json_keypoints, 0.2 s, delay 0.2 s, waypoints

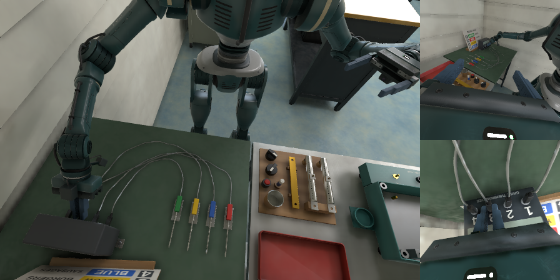R 651 -432 50, 65 -6 -75, 8 100 -1, 11. L 305 332 318, 40 -90 -18, -92 -38 -12, 110. Base. Camera 747 -89 675, -52 2 -86, -5 100 6
{"right": {"points": [572.2, -425.5, 140.5, 649.4, -447.9, 50.0, 651.9, -417.1, 49.8]}, "left": {"points": [257.0, 440.1, 340.2, 244.9, 307.4, 310.9, 364.2, 356.9, 326.0]}, "base": [0.0, 0.0, 0.000]}

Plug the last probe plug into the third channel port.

{"right": {"points": [572.0, -425.3, 141.2, 648.6, -456.3, 51.1, 652.7, -408.7, 50.8]}, "left": {"points": [256.2, 440.3, 340.3, 244.2, 307.6, 311.0, 363.5, 357.1, 326.2]}, "base": [-0.6, -0.3, -0.001]}
